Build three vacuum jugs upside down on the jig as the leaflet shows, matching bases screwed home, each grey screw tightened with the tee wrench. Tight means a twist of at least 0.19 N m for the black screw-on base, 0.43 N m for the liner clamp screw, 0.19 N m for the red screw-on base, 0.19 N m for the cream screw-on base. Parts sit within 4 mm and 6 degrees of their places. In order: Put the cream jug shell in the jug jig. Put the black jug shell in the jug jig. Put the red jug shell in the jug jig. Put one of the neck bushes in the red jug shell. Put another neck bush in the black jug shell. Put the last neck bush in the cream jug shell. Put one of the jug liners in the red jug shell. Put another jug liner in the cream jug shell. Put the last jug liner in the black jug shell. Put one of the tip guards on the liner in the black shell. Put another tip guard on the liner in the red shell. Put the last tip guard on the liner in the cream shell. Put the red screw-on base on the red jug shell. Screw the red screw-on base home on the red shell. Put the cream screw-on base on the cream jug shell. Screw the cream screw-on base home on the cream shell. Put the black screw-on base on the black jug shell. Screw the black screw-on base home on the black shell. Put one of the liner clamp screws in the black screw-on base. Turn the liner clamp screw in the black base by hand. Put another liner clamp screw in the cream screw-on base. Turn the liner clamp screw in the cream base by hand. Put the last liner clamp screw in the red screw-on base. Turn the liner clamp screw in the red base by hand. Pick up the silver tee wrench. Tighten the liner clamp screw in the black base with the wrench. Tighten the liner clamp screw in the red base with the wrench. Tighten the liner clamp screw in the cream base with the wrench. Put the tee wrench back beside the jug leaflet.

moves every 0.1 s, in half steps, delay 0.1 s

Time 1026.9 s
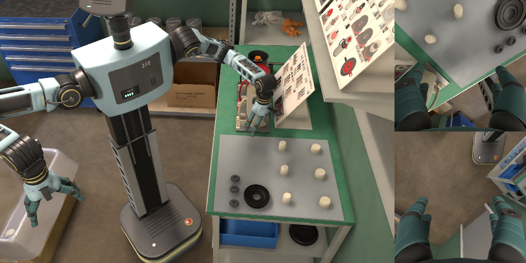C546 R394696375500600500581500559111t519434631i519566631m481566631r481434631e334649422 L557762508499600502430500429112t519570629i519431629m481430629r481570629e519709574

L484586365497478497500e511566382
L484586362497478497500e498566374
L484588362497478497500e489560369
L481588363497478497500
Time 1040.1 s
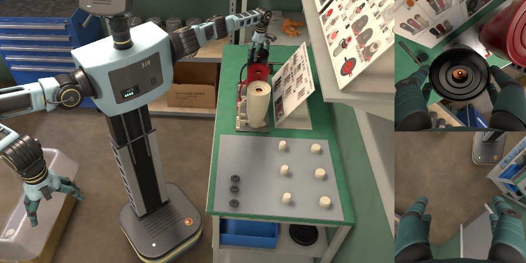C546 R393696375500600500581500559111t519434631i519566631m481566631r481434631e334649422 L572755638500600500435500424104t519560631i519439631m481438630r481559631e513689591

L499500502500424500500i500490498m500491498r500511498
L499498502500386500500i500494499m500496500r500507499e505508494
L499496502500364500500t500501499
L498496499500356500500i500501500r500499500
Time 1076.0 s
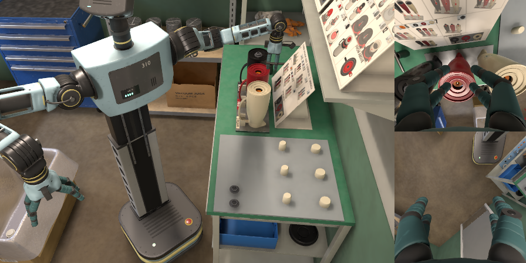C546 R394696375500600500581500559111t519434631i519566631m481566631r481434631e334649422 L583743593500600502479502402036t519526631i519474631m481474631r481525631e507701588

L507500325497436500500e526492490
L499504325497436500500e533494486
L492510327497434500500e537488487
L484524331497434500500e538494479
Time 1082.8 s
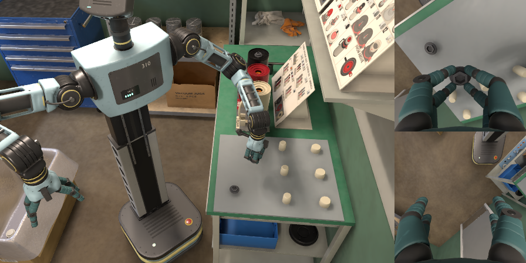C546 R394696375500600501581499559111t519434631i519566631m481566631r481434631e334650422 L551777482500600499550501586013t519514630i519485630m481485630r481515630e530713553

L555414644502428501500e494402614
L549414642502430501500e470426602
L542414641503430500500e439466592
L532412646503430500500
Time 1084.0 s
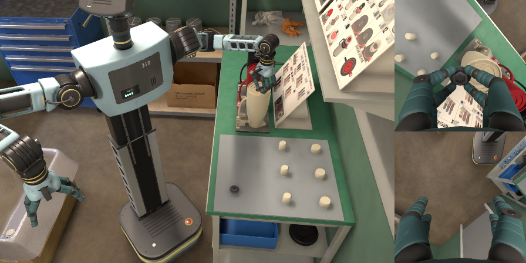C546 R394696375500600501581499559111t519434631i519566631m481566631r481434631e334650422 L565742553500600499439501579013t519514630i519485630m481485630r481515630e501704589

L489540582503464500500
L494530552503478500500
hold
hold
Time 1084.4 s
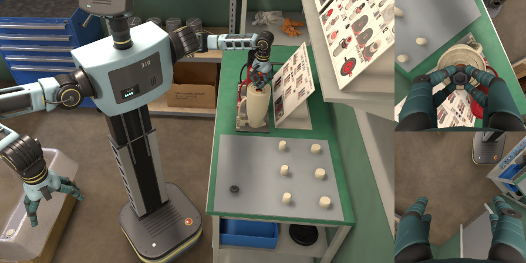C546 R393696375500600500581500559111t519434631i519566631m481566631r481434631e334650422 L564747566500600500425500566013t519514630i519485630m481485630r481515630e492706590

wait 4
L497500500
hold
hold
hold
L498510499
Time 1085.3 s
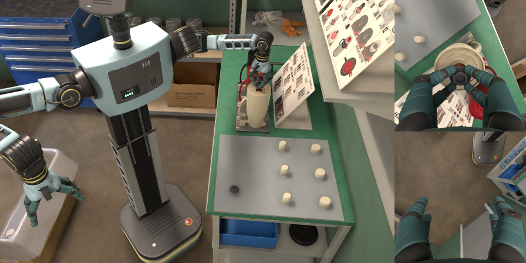C546 R394696375500600500581500559111t519434631i519566631m481566631r481434631e334650422 L563748567500600500424500565013t519514630i519485630m481485630r481515630e492706590

L500520497
L500526497
L500526500
L500518500500504500500
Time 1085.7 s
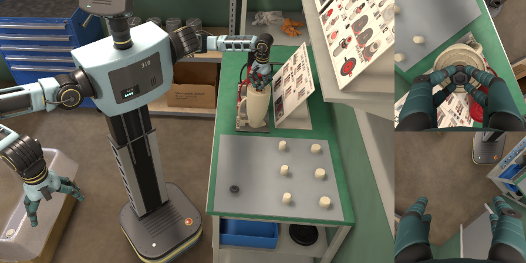C546 R394696375500600500581500559111t519434631i519566631m481566631r481434631e334650422 L563750566500600500424500565013t519514630i519485630m481485630r481515630e491706590

L499510502500514500500
L500504500500552500500
L500504500500594500500e501488508
L500504500500626500500
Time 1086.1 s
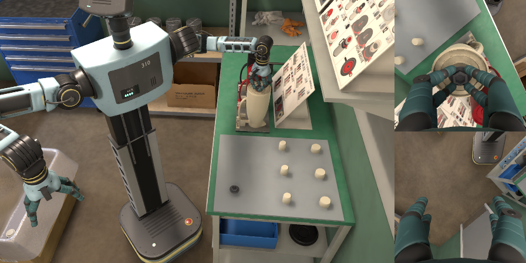C546 R393696375500600500581500559111t519434631i519566631m481566631r481434631e334649422 L563752566500600500430500572013t519514630i519485630m481485630r481515630e491706590

L500504500499640502500e501488508
L500504500499646502500e502488507
L499504502500648500500e500500500
L500504500500648500500e500500500
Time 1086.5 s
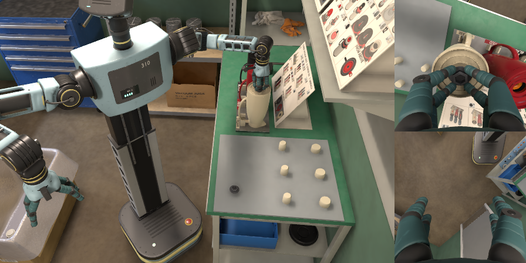C546 R393696375500600500581499559111t519434631i519566631m481566631r481434631e334650422 L563753566500600500495500600013t519514630i519485629m481485630r481515630e492703592

L500504500500648500500e500506497
L500504500500648500500e502498501
L500504500500648500500e500500500
L500504500500648500500e498502499
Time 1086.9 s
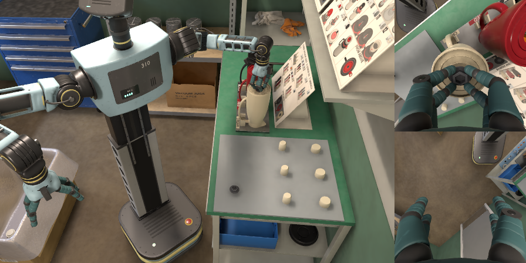C546 R393696375500600500581499559111t519434631i519566631m481566631r481434631e334650422 L563753566500600500569500572013t519514630i519485629m481485630r481515630e492703592

L500504500500648500500e500500500
L500504500500648500500e498506496
L500504500500648500500e499498502
L500504500500648500500e498502499
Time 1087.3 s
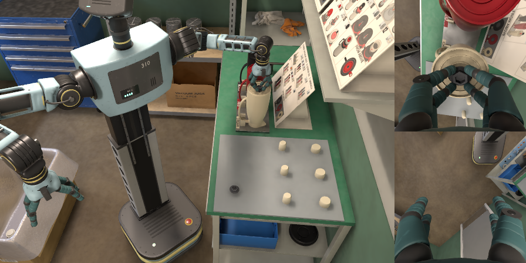C546 R393696375500600500581499559111t519434631i519566631m481566631r481434631e334650422 L563753566500600500600500499013t519514630i519485629m481485630r481515630e492703592

L500504500500648500500e499498502
L500504500500648500500e498502499
L500504500500648500500e499498502
L499504502500648500500e500500500
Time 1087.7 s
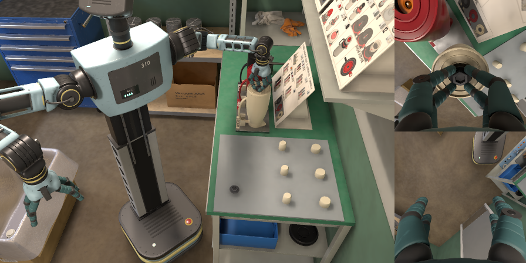C546 R393696375500600500581499559111t519434631i519566631m481566631r481434631e334650422 L563753566500600500568500426013t519514630i519485629m481485630r481515630e492703592

L499504502500648500500e498504499
L499504502500648500500e498502499
L500504500500648500500e498506496
L499504502500648500500e500494503
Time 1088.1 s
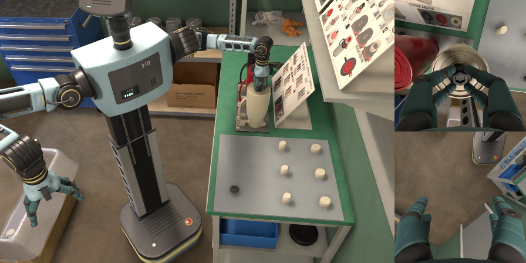C546 R393696375500600500581499559111t519434631i519566631m481566631r481434631e334650422 L563753566500600500493500400013t519514629i519485630m481485630r481515630e492703592

L499504502499648502500e500500500
L499504502499648502500e500500500
L500504500499648502500e500504497
L499504502500648500500
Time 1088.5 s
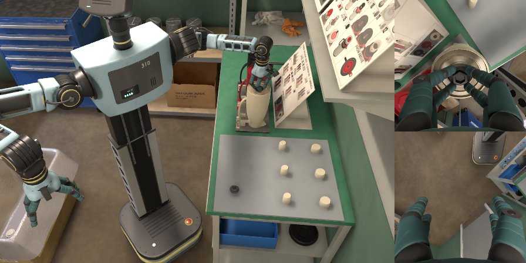C546 R393696375500600500581499559111t519434631i519566631m481566631r481434631e334650422 L563753566500600500422500437013t519514629i519485629m481485630r481515629e492703592

L499504502500640500500e503478513
L499504502500604500500
hold
hold
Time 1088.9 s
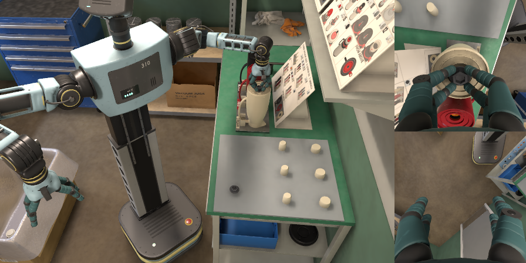C546 R393696375500600500581499559111t519434631i519566631m481566631r481434631e334650422 L563753566500600500400500508013t519514629i519485629m481485630r481515629e492701593

hold
hold
hold
L500500500500500500500
hold
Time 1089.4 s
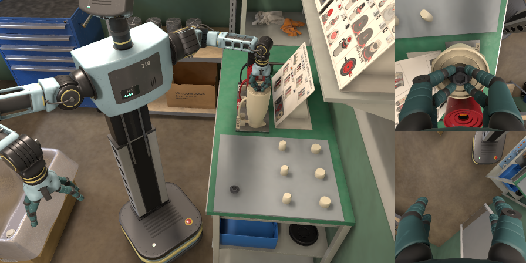C546 R393696375500600500581500559111t519434631i519566631m481566631r481434631e334650422 L563753566500600500402500518013t519514629i519485629m481485630r481515629e492700593

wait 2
Li500512496r500488496
L499502502500498500500t499498499i500506498m500506498r500495498
L499502502499496502500t499505501i500497501m500497501r500503501
L499500502499488502500t499508501i500493501m500493501r500508501
L499500502500452500500t500509502i500492502m500491502r500509502
L500500500500410500500t500506501i500492501m500491501r500509501
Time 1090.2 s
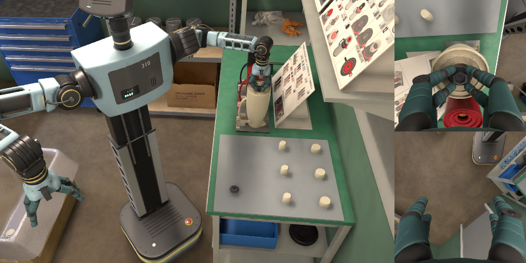C546 R393696375500600500581500559111t519434631i519566631m481566631r481434631e334650422 L563753566500600500401500516018t518518630i519483630m481483630r481516630e492700593

L500498500500376500500t500502501i500496501r500503501e497538479
L500498500500362500500i500499500m500499500
L500496500500356500500t500499500m500501500r500499500e497548469
L499498502500356500500m500502500
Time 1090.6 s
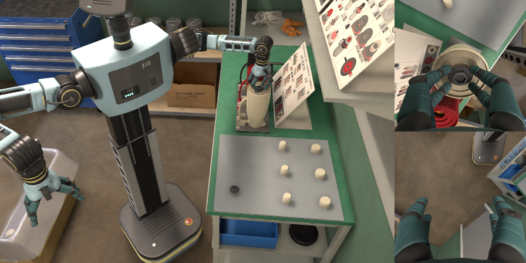C546 R394696375500600500581500559111t519434631i519566631m481566631r481434631e334650422 L563753566500600500408500460031t518523631i519477631m481475631r481524631e491705591

L500496500500354500500e499538473
L499498502502354501500e500522484
L500498500502354501500e502508494
L499498502500356500500e500500500
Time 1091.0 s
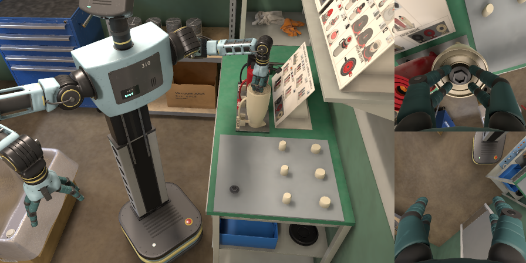C546 R394696375500600500581500559111t519434631i519566631m481566631r481434631e334650422 L563752566500600500466500406030t518523631i519477631m481477631r481523631e491711586

L499500502500356500500e500504497
L499500502500356500500e498502499
L499500502500354500500e500498500
L499500502502354501500e501500498
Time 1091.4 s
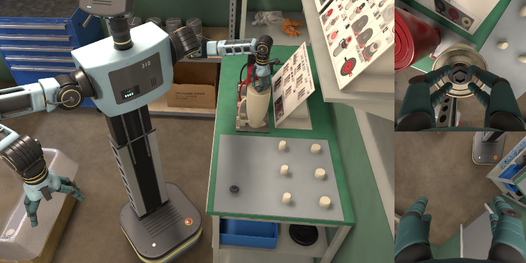C546 R394696375500600500581500559111t519434631i519566631m481566631r481434631e334650422 L563752566500600500545500411030t518523631i519477631m481477631r481523631e491712586

L499500502502354501500e502498501
L500500500500354500500e500496503
L500500500500354500500e500500500
L500500500500356500500e502498501
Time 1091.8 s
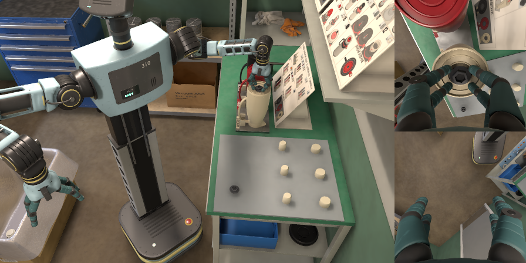C546 R394696375500600500581500559111t519434631i519566631m481566631r481434631e334650422 L563752566500600500596500471030t518523631i519477631m481477631r481523631e491712586

L499500502500356500500e501506496
L499500502500354500500e501502498
L499498502500354500500e500498503
L499498502500354500500e500500500
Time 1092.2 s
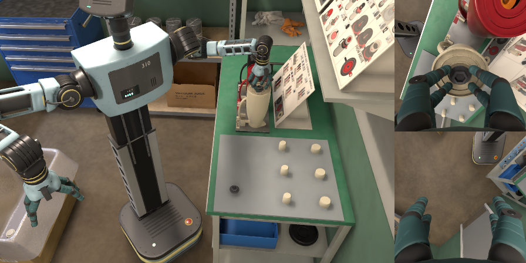C546 R394696375500600500581500559111t519434631i519566631m481566631r481434631e334650422 L563752566500600500587500549030t518523631i519477631m481477631r481523631e491712586

L499500502500356500500e503500500
L500500500500354500500e502496501
L500500500499354502500e501500498
L500500500500362500500t500495500i500505500m500505500r500495500e502498501
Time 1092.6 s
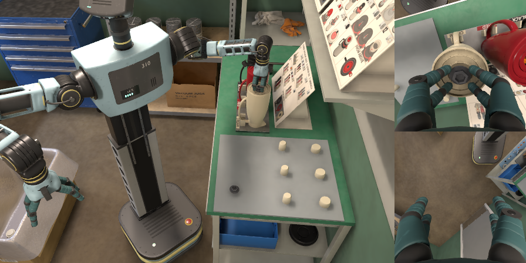C546 R394696375500600500581500559111t519434631i519566631m481566631r481434631e334650422 L563752566500600500524500597030t518523631i519477631m481477631r481523631e491712586

L499502502500398500500
L499502502500440500500t500495500i500505500m500505500r500495500
L499502502t500495500i500505500m500505500r500495500
L499502502500496500500t500495500i500505500m500505500r500495500
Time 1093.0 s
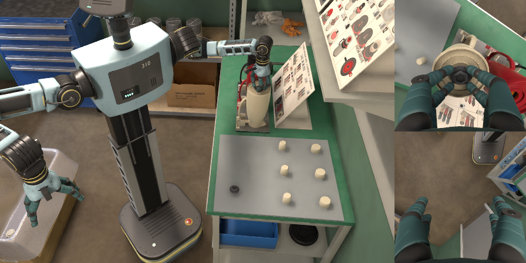C546 R394696375500600500581500559111t519434631i519566631m481566631r481434631e334650422 L563753566500600500462500593021t518518631i519481631m481482631r481519631e491712586

L499502502500542500500t500495500i500505500m500505500r500495500
L499502502500588500500t500499500i500505500m500505500r500495500
L500502500500624500500t500498499i500501499m500502499r500499499
L500502500499642502500t500494498i500507497m500508497r500493497
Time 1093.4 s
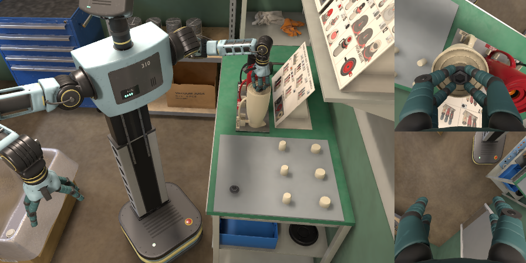C546 R393696375500600500581500559111t519434631i519566631m481566631r481434631e334650422 L563752566500600500476500597014t519515632i519485632m481485632r481515632e491710587

L499504502499648502500t500490496i500513494m500514494r500486494e502464523
L499502502499650502500t500487495i500517493m500517493r500483493e503474515
L499502502500650500500e499488507
L499502502500648500500t499488495e499492504
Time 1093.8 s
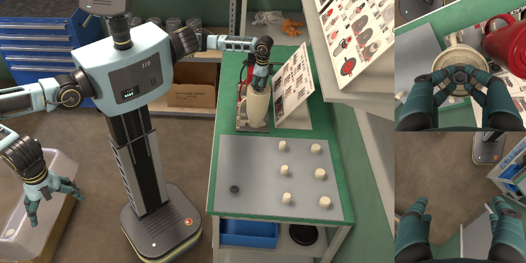C546 R394696375500600500581500559111t519434631i519566631m481566631r481434631e334650422 L563753566500600500553500585014t520514631i519485631m481485631r481515631e492704591

L499502502500648500500e498502499
L499502502500648500500e498502499
L499502502498650499500e498504499
L499502502500650500500e499498502
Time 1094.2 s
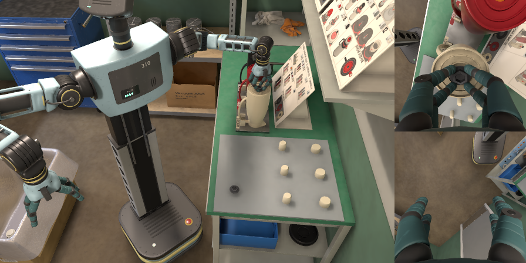C546 R393696375500600500581500559111t519434631i519566631m481566631r481434631e334650422 L563753566500600500598500518013t520514631i519485631m481485631r481515631e492703592

L499502502500648500500e499500502
L499502502500648500500e498502499
L500502500500648500500e500500500
L500502500500650500500e500504497
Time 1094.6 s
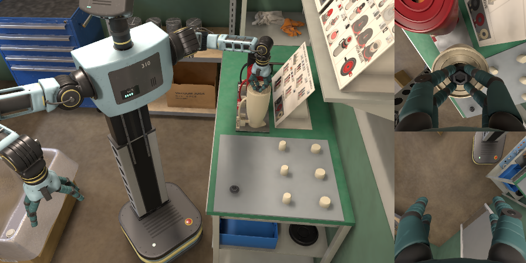C546 R393696375500600500581500559111t519434631i519566631m481566631r481434631e334650422 L563753566500600500580500440013t520514631i519485631m481485631r481515631e492703592

L500502500500650500500e500500500
L499502502499650502500e498504499
L500502503499648502500e499498502
L502502501499648502500e500500500
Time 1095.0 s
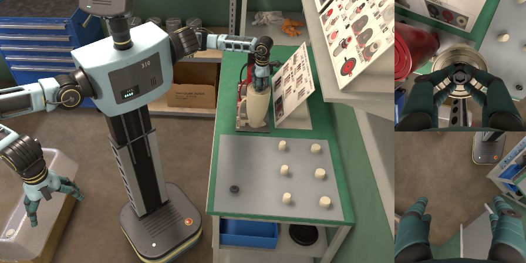C546 R393696375500600500581500559111t519434631i519566631m481566631r481434631e334650422 L563753566500600501509501400013t520514631i519485631m481485631r481514631e492703592

L500502500498648499500e498502499
L500502500498648499500e498502499
L500502500500650500500e498506496
L500502500499650502500e502496501
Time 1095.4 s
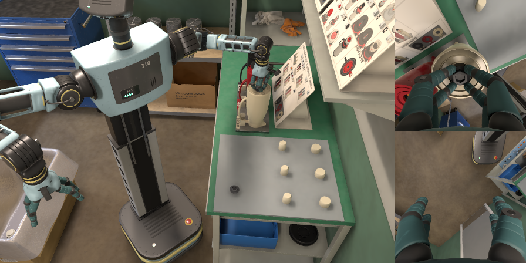C546 R393696375500600500581499559111t519434631i519566631m481566631r481434631e334650422 L563753566500600500433500426013t520514631i519485631m481485631r481514631e491704592

L500502500499650502500
L500502500499640502500
L500502500500602500500
L500502500500558500500
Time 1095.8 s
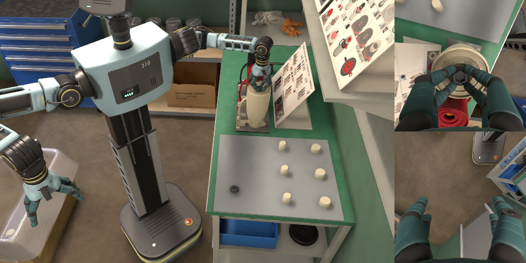C546 R393696375500600500581500559111t519434631i519566631m481566631r481434631e334650422 L563753566500600500400500499013t520514631i519485631m481485631r481515631e492701593

hold
hold
hold
hold
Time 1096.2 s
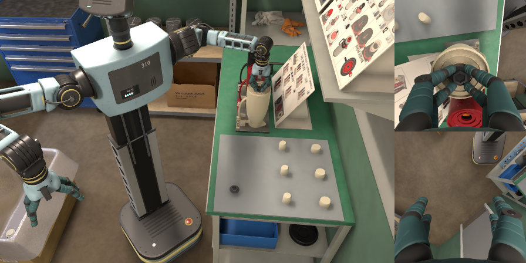C546 R393696375500600500581500559111t519434631i519566631m481566631r481434631e334650422 L563753566500600500403500524013t520514631i519485631m481485631r481515631e492699594

L500500500500500500500
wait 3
L500500500500498500500t499490496i500516493m500516493r500484493e501508496
L500500500500496500500t499496498i500509496m500508496r500492496e498516493
L500500500499494502500t499504499i500498499m500498499r500503499e498520490
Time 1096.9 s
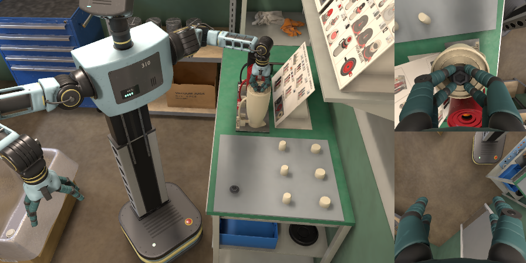C546 R394696375500600500581500559111t519434631i519566631m481566631r481434631e334650422 L563753566500600500403500524013t520514631i519485631m481485631r481515631e492699594

L500500500499486502500t499508500i500493500m500492500r500508500e497524487
L499498502500450500500t499509500i500492500m500491500r500508500
L499498502500408500500r500507501
L499498502500376500500t500502500m500497500r500503500
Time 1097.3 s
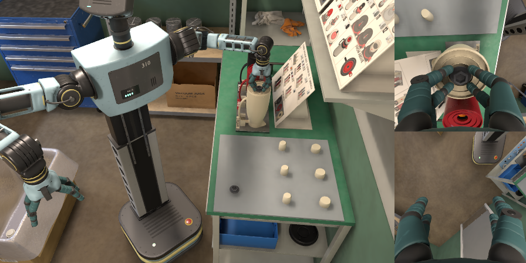C546 R394696375500600500581500559111t519434631i519566631m481566631r481434631e334650422 L563753566500600500400500509027t519522631i519479631m481479631r481521631e492702592

L499498502500362500500i500499500
L500500500500356500500
L500500500500354500500
L498500499500354500500e499532476
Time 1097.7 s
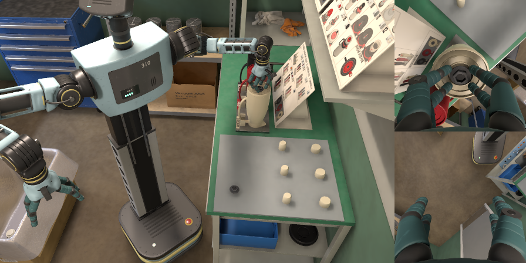C546 R394696375500600500581500559111t519434631i519566631m481566631r481434631e334650422 L564753566500600500421500438029t519523631i519477631m481477631r481523631e491708589

L497500500500354500500e499518486
L497500500502354501500e501502498
L499500502502352501500e501502498
L499500502502352501500e500500500
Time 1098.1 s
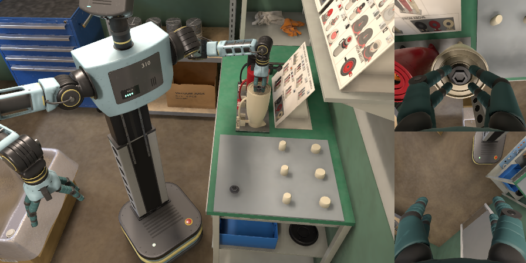C546 R394696375500600500581500559111t519434631i519566631m481566631r481434631e334650422 L563753566500600500491500400029t519523631i519477631m481477631r481523631e491712586

L499500502500354500500e500498503
L499500502500354500500e500502500
L499500502500354500500e500502500
L500500500500354500500e502498501
